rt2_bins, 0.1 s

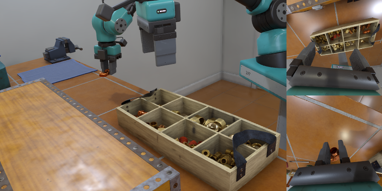R 755 -214 93, 8 1 -100, -79 61 -5, 23. L 690 306 287, 0 0 -100, 0 -100 0, 94. Camera 835 828 440, -18 -89 -42, -97 24 -10

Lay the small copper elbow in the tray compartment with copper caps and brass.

0 125 139 139 127 122 152 254 128 128 128 128 128 128 0
